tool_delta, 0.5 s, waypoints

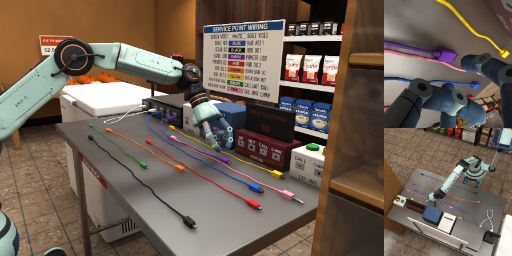R 89 309 845, 40 81 -43, 56 -58 -59, 36, tips 0 28 102, 21 13 147, -21 12 146. Base. Camera 1153, 0 28 96, 100 -1 0

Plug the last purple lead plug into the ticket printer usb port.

R501484529500499501499t500500500i500500500m500500500 B500500500
